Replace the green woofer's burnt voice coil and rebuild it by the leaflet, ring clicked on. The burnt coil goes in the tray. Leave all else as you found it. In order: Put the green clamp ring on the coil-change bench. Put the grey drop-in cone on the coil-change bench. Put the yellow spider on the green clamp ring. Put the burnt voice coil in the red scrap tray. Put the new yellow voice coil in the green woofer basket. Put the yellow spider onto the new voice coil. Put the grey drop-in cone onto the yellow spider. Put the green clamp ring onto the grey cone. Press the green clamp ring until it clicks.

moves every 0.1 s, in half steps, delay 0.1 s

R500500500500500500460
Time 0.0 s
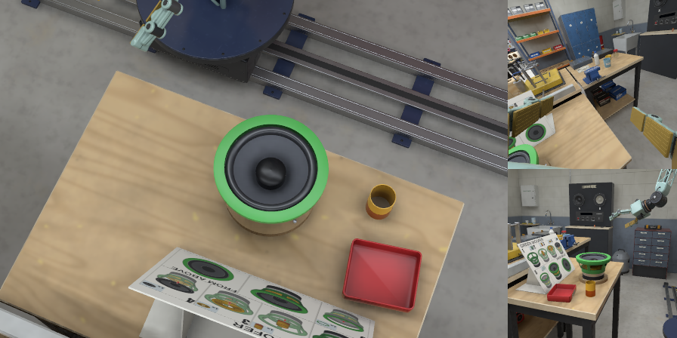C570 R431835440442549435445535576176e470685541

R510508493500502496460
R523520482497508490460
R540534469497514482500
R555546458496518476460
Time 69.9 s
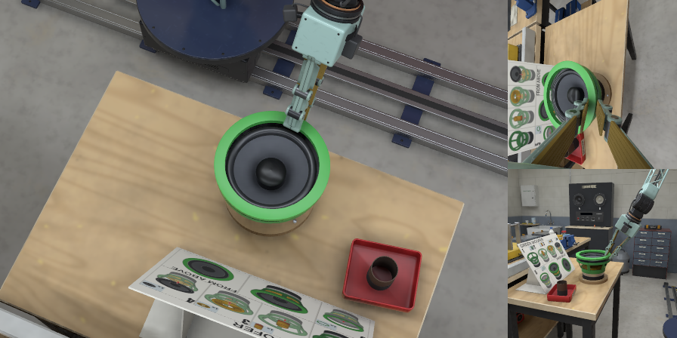C570 R515873412476586454540551576020e503706513

R500516504
R500516504
R498512502
R498510498
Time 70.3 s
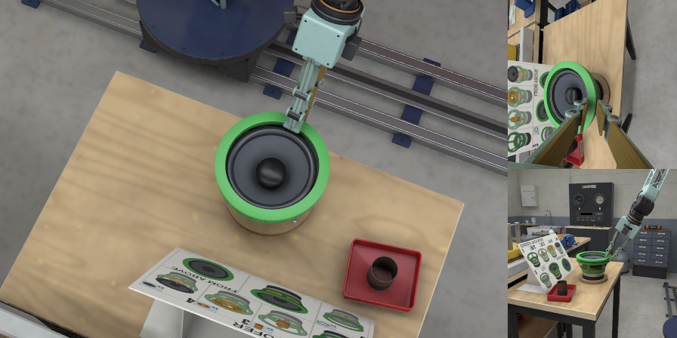C570 R515876413476586454540552576020e504707512

R498508496
hold
R500500500
hold
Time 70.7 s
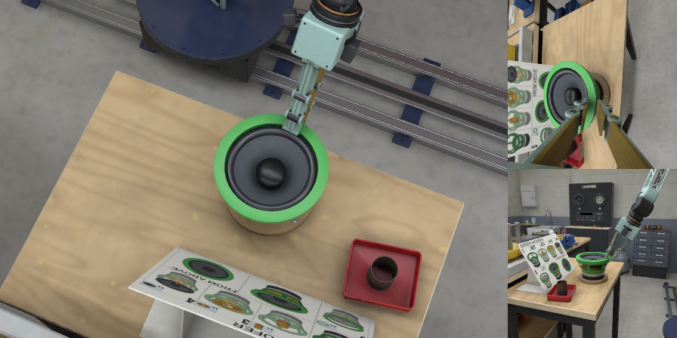C570 R515877412476586454540552576020e504708511

hold
R500500500500500500540
R500500500500500500540
R500500500500500500540
R500500500500500500540
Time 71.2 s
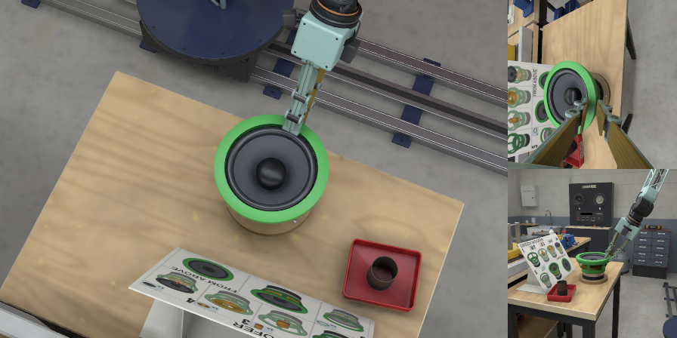C570 R515877412476586454540551576021e504708511

R500500500500500500540
R500500500500500500540
R500500500500500500540
R500500500500500500540
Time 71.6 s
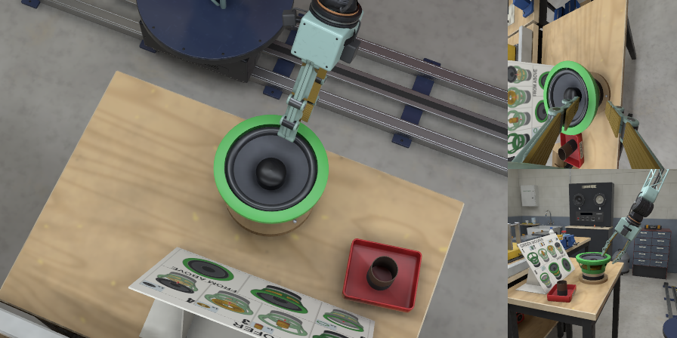C570 R515877412476586454540551576075e504708511

R500500500500500500540
R500500500500500500540
R500500500500500500540
R500500500500500500540
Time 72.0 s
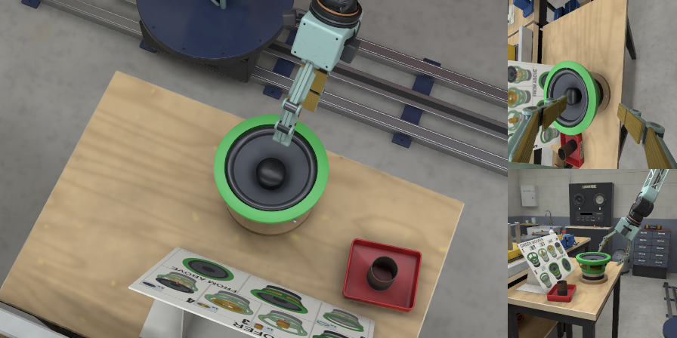C570 R515877412476586454540551576140e504708511

R500500500500500500529
hold
hold
hold
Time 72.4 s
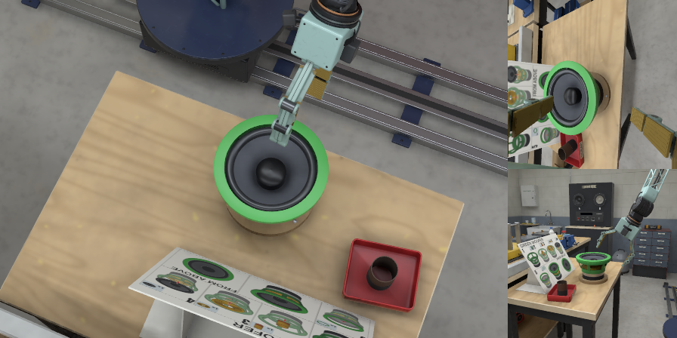C570 R515877412476586454540551576176e504708511

R498498500
R496484494504500500500
R493470486508500497500
R489472479512500493500
R486486475515500491500
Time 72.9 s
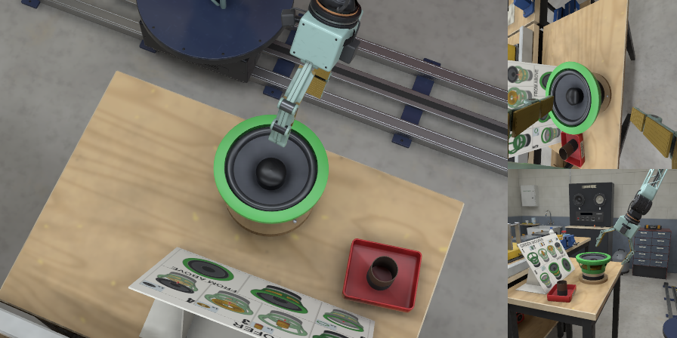C570 R514874411477587456540549577176e502706512

R486492471515500491500
R486494471515500491500
R484496469517500491500
R482502465519500491500
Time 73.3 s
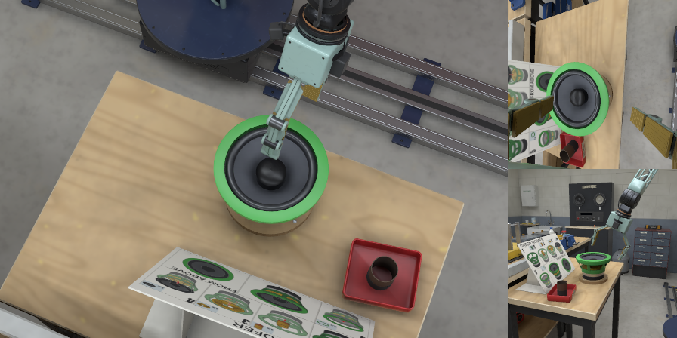C570 R511871405483593468543536582176e494708506

R481506461521500489500
R479506459521498487500
R477512457523498484500
R479516457523500484500
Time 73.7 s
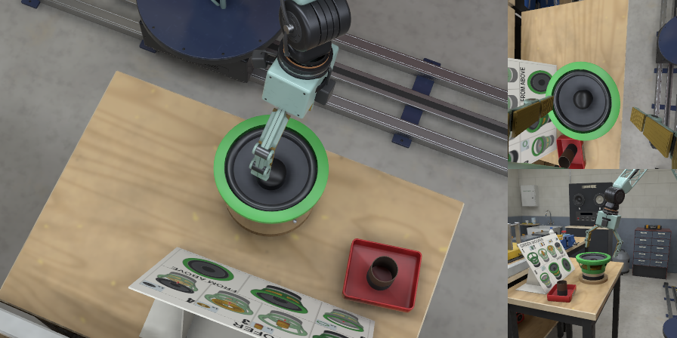C570 R507872396490598484545519587176e488714495

R481518461521500487500
R486516471517500491500
R489512483510500493500
R493510490504500496500
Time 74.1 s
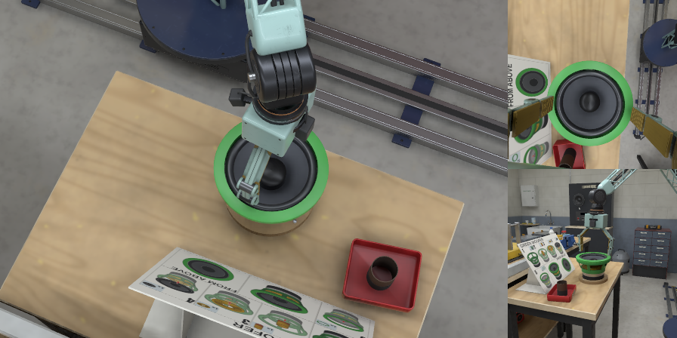C570 R504875390498600498546503589176e484722486

R496504496
hold
hold
R500498500500500500500
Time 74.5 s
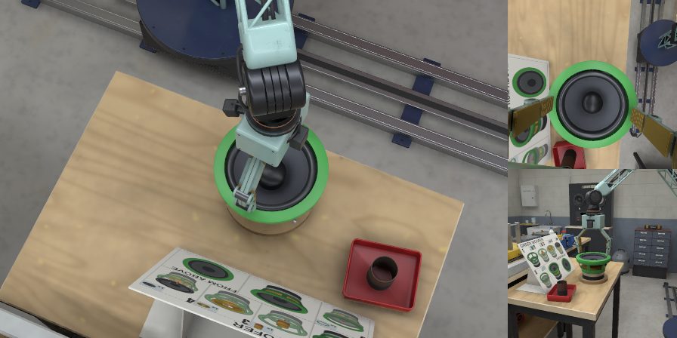C570 R503876388500600500546500589176e483725483

hold
R500500500
R500502502
R500512500
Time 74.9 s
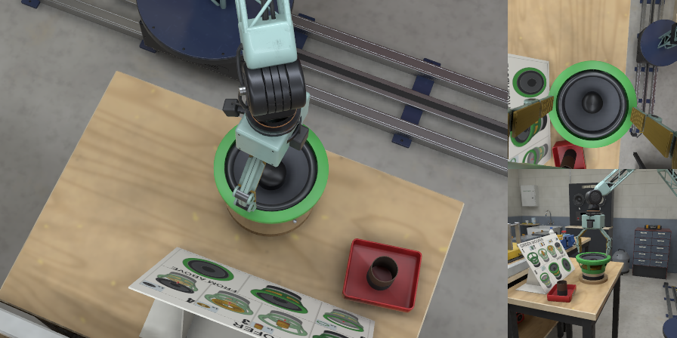C570 R503876388500600500546500589176e483724483

R500522498
R500526496
R500520498
R500516500
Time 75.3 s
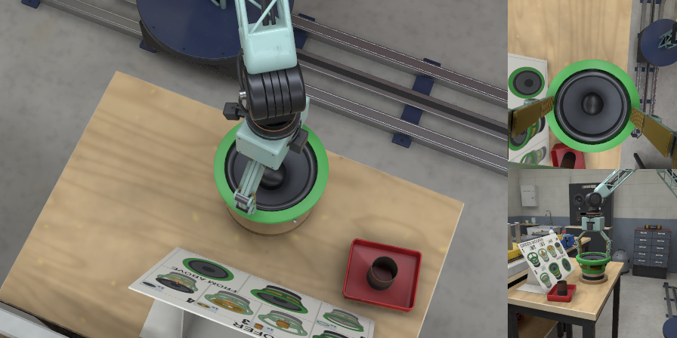C570 R503880388500600500546500589176e483726481

R500520502
R500526500
R500530500
R500530500
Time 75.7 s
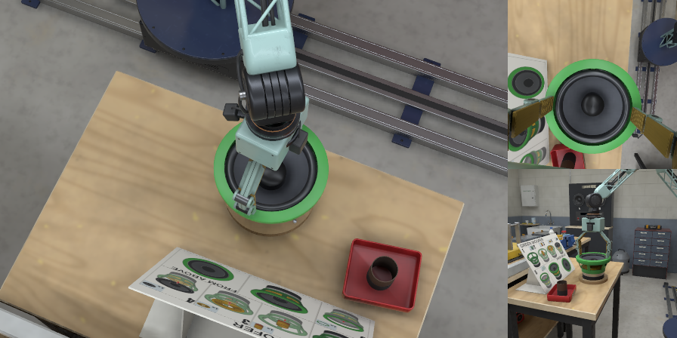C570 R503880388500600500546500589176e483727481

hold
hold
R500510500
R502488502
R505456508494500502500
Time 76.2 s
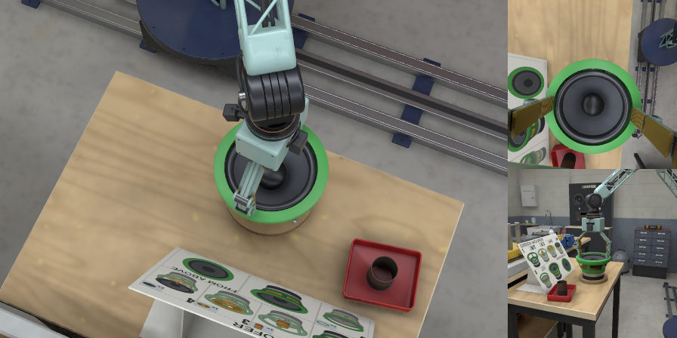C570 R503880388500600500546500589176e483727481

R507424516488500507500
R514416527481500511500
R518428533475500514500
R520434537473500516500
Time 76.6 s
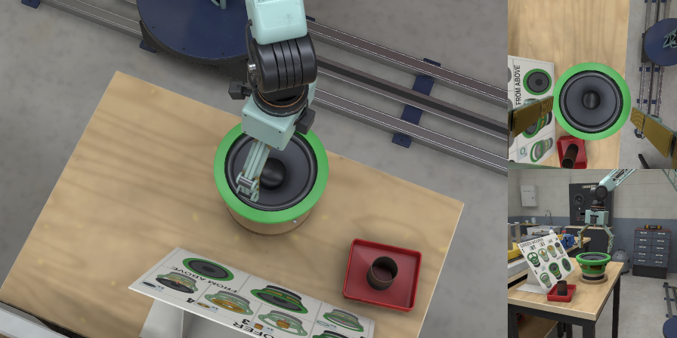C570 R504868391496600492546509588176e484717492

R519432537471500516500
R519436537473500516500
R519440537475500516500
R516454527481500513500
